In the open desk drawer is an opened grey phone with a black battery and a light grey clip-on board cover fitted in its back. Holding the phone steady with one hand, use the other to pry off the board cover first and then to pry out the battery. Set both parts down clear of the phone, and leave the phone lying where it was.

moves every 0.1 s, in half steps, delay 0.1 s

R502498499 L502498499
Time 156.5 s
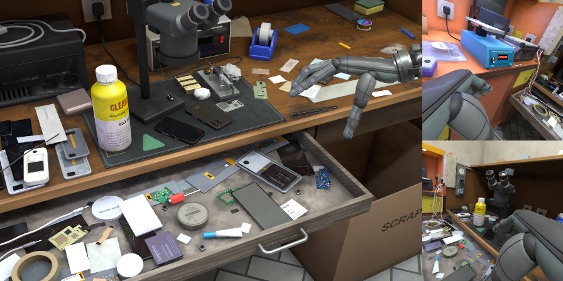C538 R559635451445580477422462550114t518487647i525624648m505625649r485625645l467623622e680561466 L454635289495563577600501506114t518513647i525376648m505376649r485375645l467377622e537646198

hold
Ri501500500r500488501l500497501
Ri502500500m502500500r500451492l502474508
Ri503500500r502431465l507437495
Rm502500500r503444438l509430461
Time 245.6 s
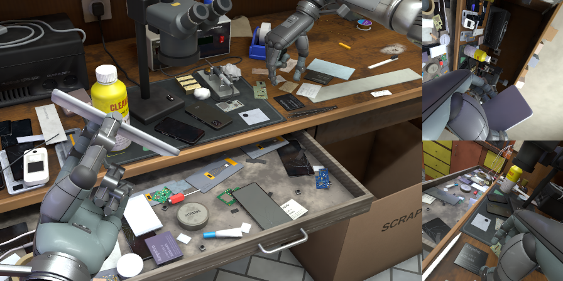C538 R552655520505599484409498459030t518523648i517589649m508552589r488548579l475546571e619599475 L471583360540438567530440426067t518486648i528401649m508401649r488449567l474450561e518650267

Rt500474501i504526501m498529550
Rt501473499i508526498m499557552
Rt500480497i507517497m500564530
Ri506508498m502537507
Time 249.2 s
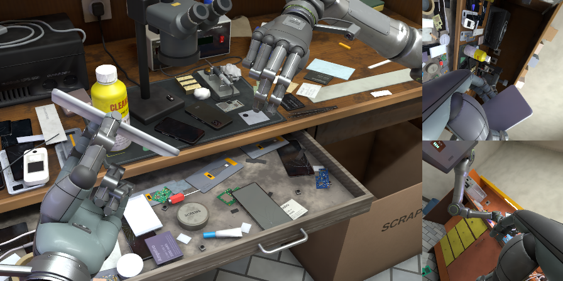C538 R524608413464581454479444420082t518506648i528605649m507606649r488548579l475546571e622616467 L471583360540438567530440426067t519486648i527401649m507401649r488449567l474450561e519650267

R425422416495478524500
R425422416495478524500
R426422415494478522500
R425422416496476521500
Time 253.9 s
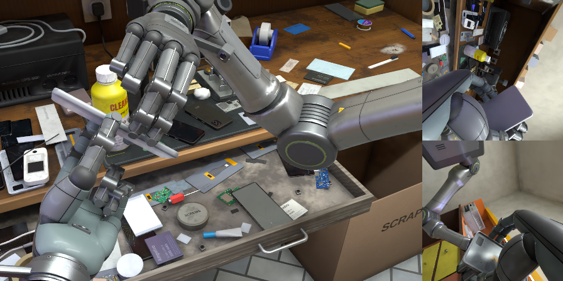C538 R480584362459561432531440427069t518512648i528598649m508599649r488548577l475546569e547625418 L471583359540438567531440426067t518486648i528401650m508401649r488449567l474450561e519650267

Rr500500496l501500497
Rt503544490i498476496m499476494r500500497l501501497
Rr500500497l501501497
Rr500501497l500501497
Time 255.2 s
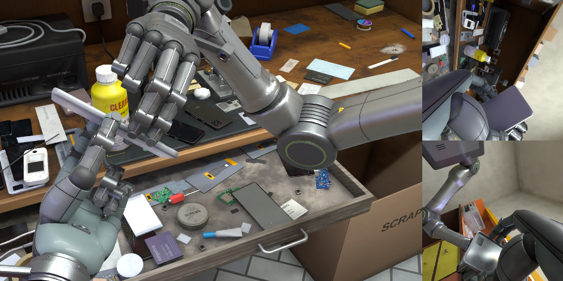C538 R480584362459561432531440426068t518513648i528598649m507598649r488550567l474549560e547625418 L471583359540438567531440426068t519487648i528401650m508401649r488449567l474450561e519650267

hold
Lt500499500i500499500
Lt500501500m500499500
Lt500504500i500496500m500496500r500500501
Lt500509500i500491500m500492500r500500504l500500503
Lt500509500i500489500m500490500r500503507l501502506
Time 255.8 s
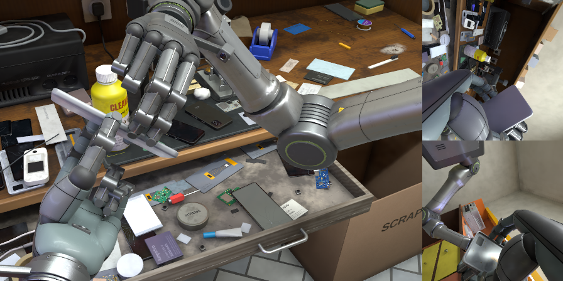C538 R480585362459561432531440426068t518512648i528598649m507598649r488551567l474550560e547625418 L471583359540438567531440426075t518490648i529397650m508397649r488449567l474450561e519650267

Li500493500m500494500r500501504l500502504
Lt500502500i500499499m500498500r500502506l501502505
Lm500502500r500502504l501501504
Lt500499500i500502500r500502504l501501503
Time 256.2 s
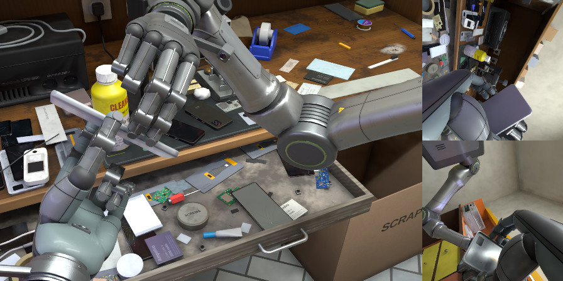C538 R480585362459561432531440426068t518512648i528598649m507598649r488551567l474550560e547625418 L471583359540438567530440426093t518499648i529388649m508388649r488451575l474453568e519650267

Li500502500r500500502l500500502
Lm500501500r500500502
hold
L501502494
L495510486
L489520476
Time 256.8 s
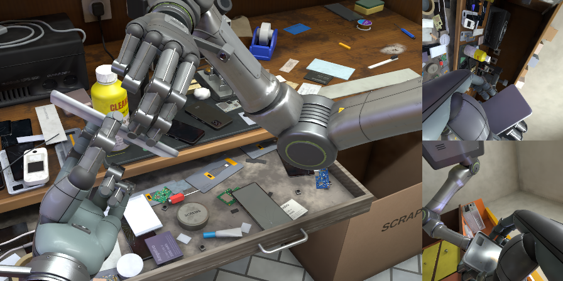C538 R480585362459561432531440426068t518512648i528598649m507598649r488551567l474550560e547625418 L471583359540438567530440426090t518498648i529391649m508391649r488453579l474453571e519650267

L483526468
L481528464
L482528466
L487524472
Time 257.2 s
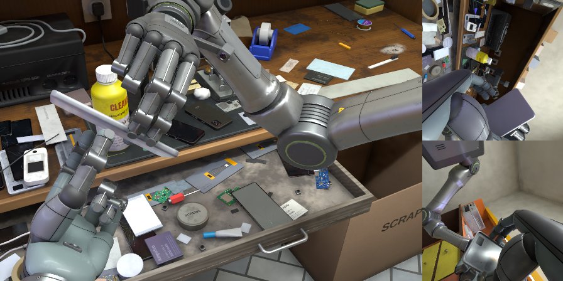C538 R480585362459561432531440427068t518512648i528598649m507598649r488551567l474550560e547625418 L469586355540438567530440426090t518498648i529391649m508391649r488453579l474453571e518651262

hold
hold
hold
L502498499
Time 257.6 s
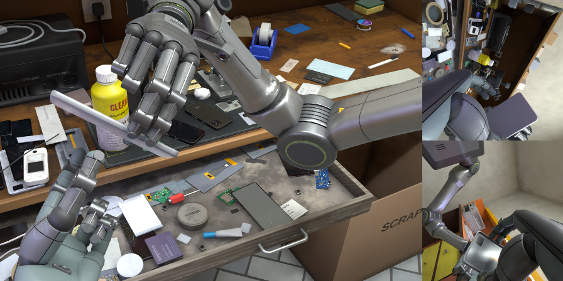C538 R480585362459561432531440426068t518512648i528598649m507598649r488551567l474550560e547625418 L467590352540438567531440426090t518498648i529391649m508391649r488453579l474453571e518651259

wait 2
R516492518500502497500
R530488537502504496500
R550500560504512492500
R562518573505518486500
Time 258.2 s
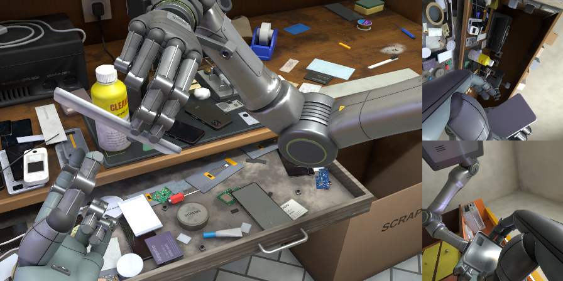C538 R482584364459562433530440426068t518512648i528598649m507598649r488551567l474550560e548625421 L466590352540438567530440426090t518498648i529391649m508391649r488453579l474453571e518651258

R573538580505522484500
R575552584507524480500
R577558582509526478500
R577562582509526478500
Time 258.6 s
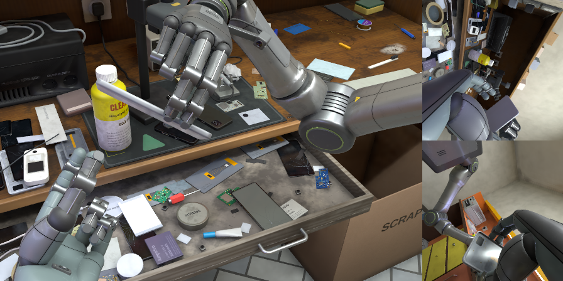C538 R492589377457567440516440422067t518512648i528597649m507598649r488551567l474550560e562628434 L467590352540438567530440426090t518498648i529391649m508391649r488453579l474453571e518651258

R578562581512526479500
R578564581512526479500
R577564582512524479500
R576564581510524477500
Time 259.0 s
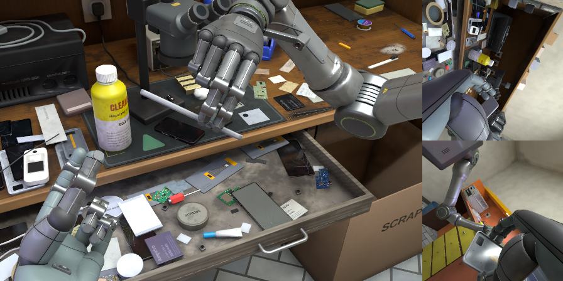C538 R504599391458576450497444417067t518512648i528597649m507598649r488551567l474550560e583629448 L467590352540438567531440426090t518498648i529391649m508391649r488453579l474453571e518651258

R576562581510524477500
R576562581513524478500t502544489m500477494
R576562581513524478500
R576564581513522478500
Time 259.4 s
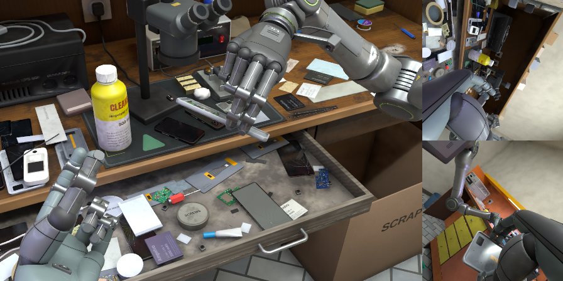C538 R516610404461583460479450416067t518512648i528597649m507598649r488551567l474550560e606626459 L467590352540438567531440426090t518498648i529391649m508391649r488453579l474453571e518651258

R576564581513522478500
R573564580515522476500
R573562580516520478500
R573562580516520478500
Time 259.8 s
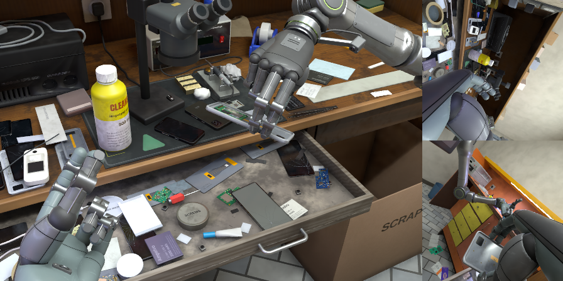C538 R529622420469591472461461417067t518512648i528597649m508598649r488551567l474550560e631615467 L467590352540438567531440426090t518498648i529391649m508391649r488453579l474453571e518651258

R574564582516520478500
R573564580516520478500
R568568577516518478500
R561572572516518478500
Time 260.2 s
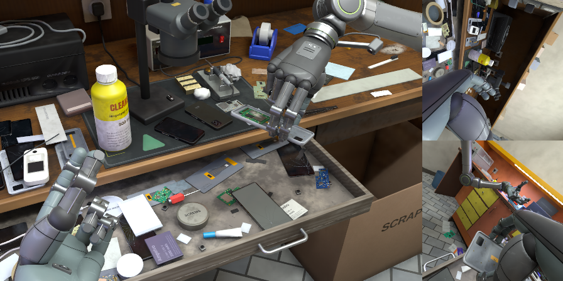C538 R539632432476595481450471419067t518512648i528597649m508598649r488551567l474550560e643607469 L467590352540438567531440426090t518498648i529391649m508391649r488453579l474453571e518651258

R546584561518518477500
R530596550518516477500
R513608538516516478500
R500618530516514478500
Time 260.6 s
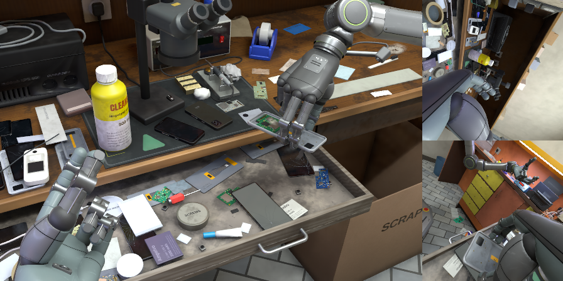C538 R548645443487599492439485422067t517512648i528597649m508598649r488551567l474550560e651606468 L467590352540438567531440426090t518498648i529391649m508391649r488453579l474453571e518651258

R491622524514512482500
R487622522514510485500
R487612522
R488596521506504495500
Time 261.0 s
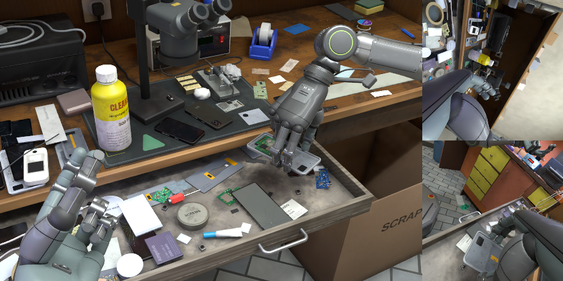C538 R548665449497600499433497426067t517512648i528597649m508598649r488551567l474550560e646623460 L467590352540438567530440426090t518498648i529391649m508391649r488453579l474453571e518651258

R488570521
R488544524
R487528530
R485522534
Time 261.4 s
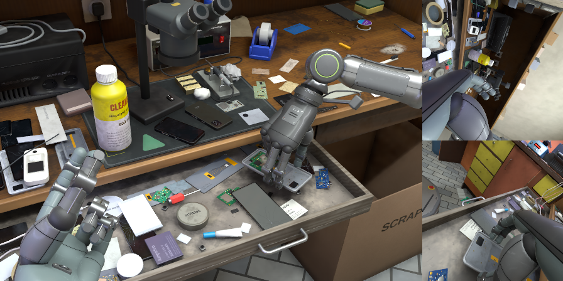C538 R545679453499600501431500427067t517512648i528597649m508598649r488551567l474550560e641632453 L467590352540438567531440426090t518498648i529391649m508391649r488453579l474453571e518651258

R485520534
R484518529t504544490
R490510520
hold
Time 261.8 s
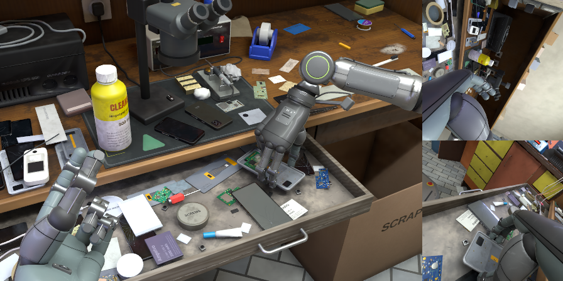C538 R543682458499600501431501427067t517512648i528597649m508598649r488551567l474550560e638633453 L467590352540438567531440426090t518498648i529391649m508391649r488453579l474453571e518651258

R500498503
hold
hold
R502498499503500500500
R502500499
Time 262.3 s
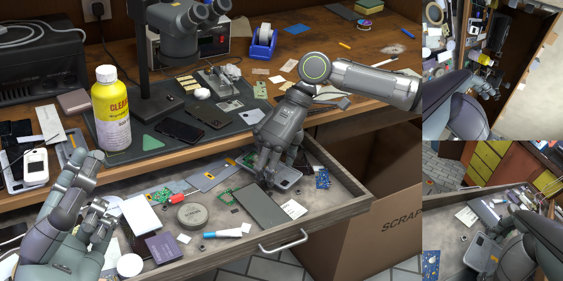C538 R543683460499600502431501427068t518512648i528597649m508598649r488551567l474550560e637633453 L467590352540438567530440426090t518498648i529391649m508391649r488453579l474453571e518651258

R502504499503502500500
R502506499
R502508499
R502508499
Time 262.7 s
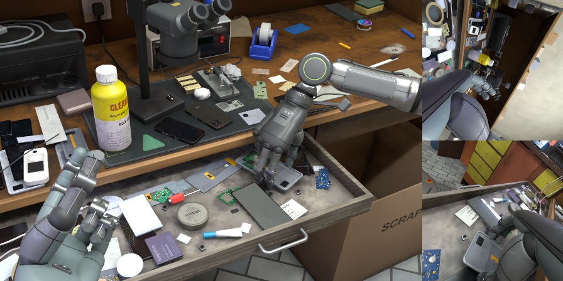C538 R543684460499600503431502428068t518512648i528597649m508598649r488551567l474550560e637633453 L467590352540438567530440426090t518498648i529391649m508391649r488453579l474453571e518651258

R502508499
R500506497
R500496497
hold
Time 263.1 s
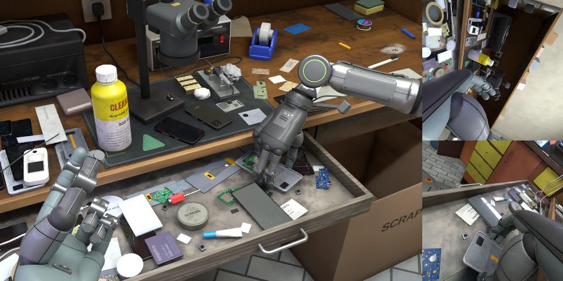C538 R543685460499600503431502428068t518512648i528597649m508598649r488551567l474550560e637634453 L467590352540438567531440426090t518498648i529391649m508391649r488453579l474453571e518651258

R502496499
hold
hold
hold
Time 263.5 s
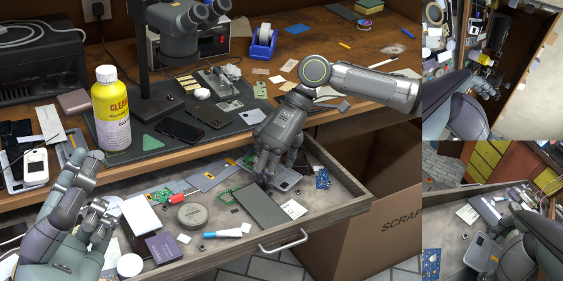C538 R543685460499600503431502428068t518512648i528597649m508598649r488551567l474550560e637634453 L467590352540438567530440426090t518498648i529391649m508391649r488453579l474453571e518651258

Rt502528496i499486499m499486497
Rt500505500i500498500m500497500
Rt500499500i500501500m500501500
hold
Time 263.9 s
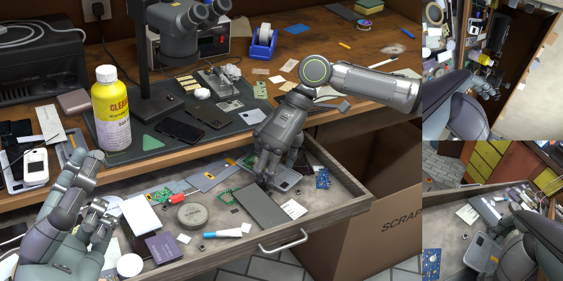C538 R543685460499600503431502428071t518510648i528598649m507599650r488551567l474550560e637634453 L467590352540438567530440426090t518498648i529391649m508391649r488453579l474453571e518651258

Rt500501500i500501500m500501500
Rt500500499i500501500
Rt500497500i500504500m500504500
Rt500493500i500507500m500508500r500498505l500499502
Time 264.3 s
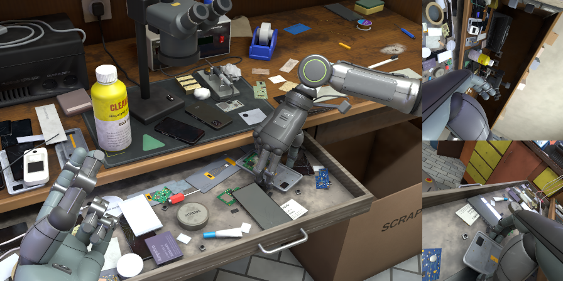C538 R543685460499600503431502428074t518509648i528601649m507601650r488551567l474550560e637634453 L467590352540438567530440426090t518498648i529391649m508391649r488453579l474453571e518651258

Rt500496500m500506499l501498506
Rt500499500i500502500m500502499r500497505l500498504
Rt500502500i500499500m500499500r500499506l501498506
Rt500502500i500498500m500498500r500500505l501499505
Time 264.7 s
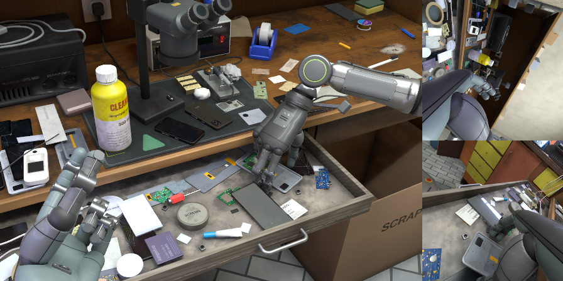C538 R543685460499600503431502428083t518505648i528606649m508606649r488547574l474547566e637634453 L467590352540438567530440426090t518498648i529391649m508391649r488453579l474453571e518651258

Rt500502500r500501504l501500505
Rr500500502
R500496497l500500501
R500492497r500500501
R500482497
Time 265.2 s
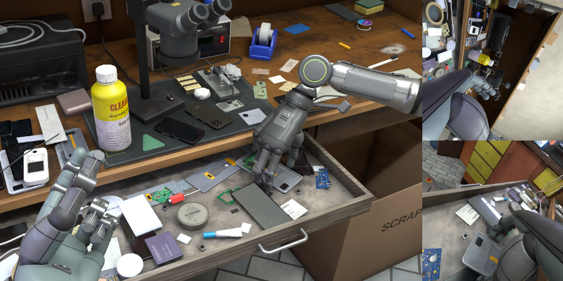C538 R543685460499600503431502428080t518507648i528604649m507605649r488548578l474547571e637634453 L467590352540438567530440426090t518498648i529391649m508391649r488453579l474453571e518651258

R502464499
R502446496
R504430492
R508420484
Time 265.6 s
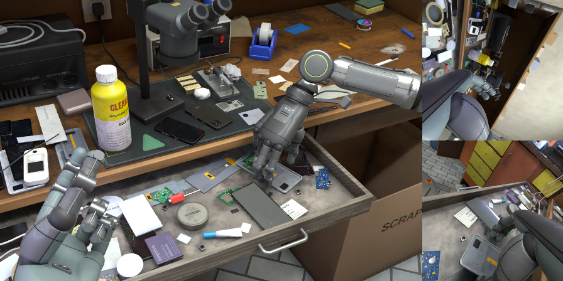C538 R543681460499600503431502428080t518507648i528604649m507605649r488548578l474547571e638631455 L467590352540438567530440426090t518498648i529391649m508391649r488453579l474453571e518651258

R510416477
R514414469
R515416466
R516416465
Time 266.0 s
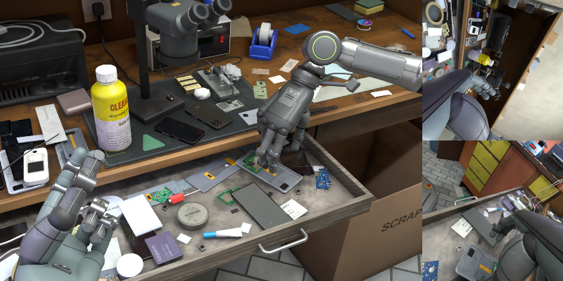C538 R544668457499600503431502428080t518507648i528604649m507605649r488548578l474547571e641624460 L467590352540438567530440426090t518498648i529391649m508391649r488453579l474453571e518651258

R518416464
R516418465
R515426466
R511440472
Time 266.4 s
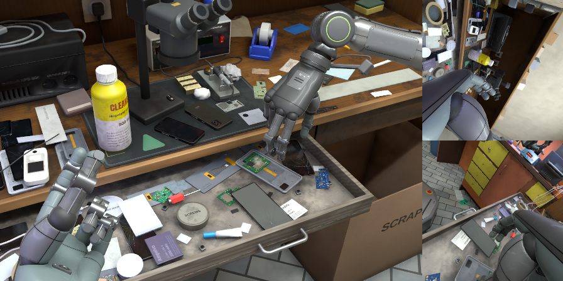C538 R547653451499600504431502428080t518507648i528604649m507605649r488548578l474547571e645613466 L467590352540438567530440426090t518498648i529391649m508391649r488453579l474453571e518651258

R508462481
hold
hold
hold
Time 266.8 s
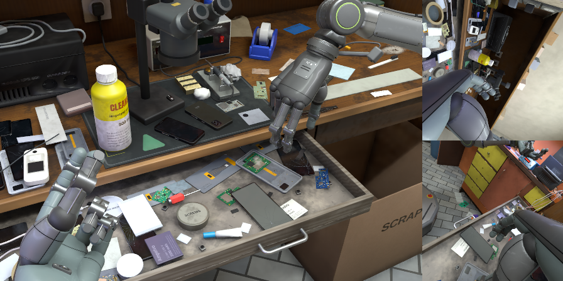C538 R548648449499600503431502428080t518507648i528604649m507605649r488548578l474547571e645609468 L467590352540438567530440426090t518498648i529391649m508391649r488453579l474453571e518651258

hold
hold
hold
hold
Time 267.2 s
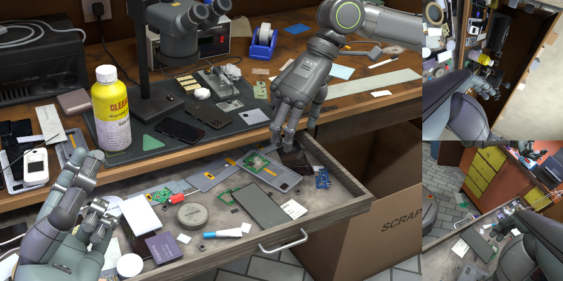C538 R548648449499600503431502428080t518507648i528604649m507605649r488548578l474547571e646609468 L467590352540438567530440426090t518498648i529391649m508391649r488453579l474453571e518651258

hold
hold
hold
hold
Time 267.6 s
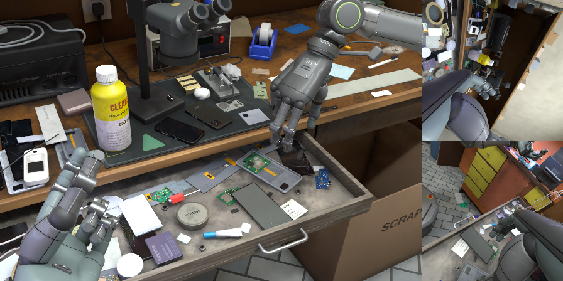C538 R548648449499600503431502428080t518507648i528604649m507605649r488548579l474547571e646609468 L467590352540438567530440426090t518498648i529391649m508391649r488453579l474453571e518651258

done
